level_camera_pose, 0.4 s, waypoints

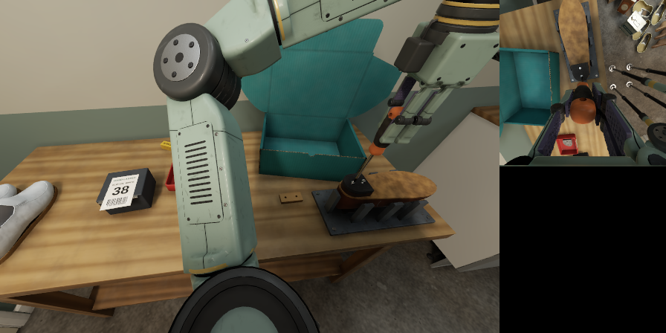R 263 188 282, 2 100 3, -8 3 -100, 31. Base. Head -4 46. Camera 499, 0 72 69, 100 0 0
R566547321502600503492503400031 B500500500 E500500

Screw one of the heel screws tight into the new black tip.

R566547321502600503576500435022 E499499
